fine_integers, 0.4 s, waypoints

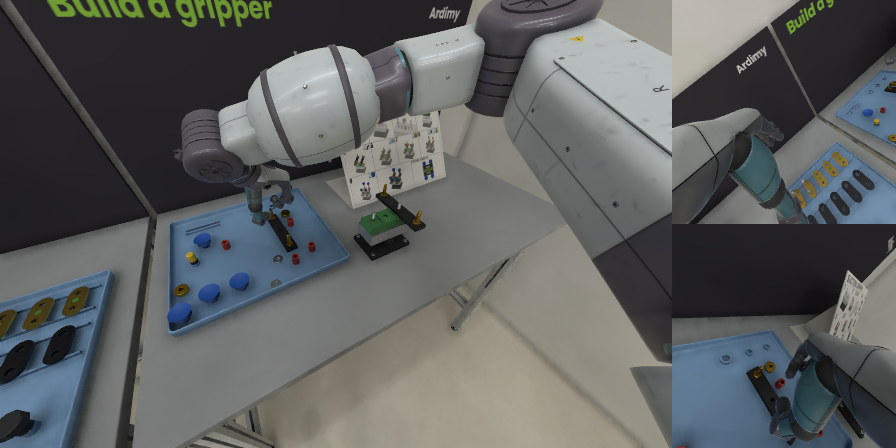R 713 14 75, 0 1 -100, 73 -69 -1, 20, tips 24 30 133, 25 86 135, 9 55 92. L 506 547 357, 0 0 -100, -100 0 0, 119, tips 21 14 152, 30 -130 154, 6 -130 154. Base. Head -15 42. Camera 238 -22 441, 72 -19 -67, -26 -97 0
71318,1427,7522,-28770,-12365,-110,2009,2438,2988,13268,2545,8617,13472,884,5458,9185,50562,54711,35699,-22203,22199,-12,11900,2136,1351,15194,2991,-12958,15360,575,-13010,15448,0,0,0,-2599,7282

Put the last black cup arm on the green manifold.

68835,863,5934,-30705,-6266,-73,2136,2420,2897,13377,2495,8685,13524,883,5372,9288,50549,54716,35687,-22214,22215,0,11900,2136,1351,15194,2991,-12957,15361,575,-13009,15449,-2,15,3,-2578,7275
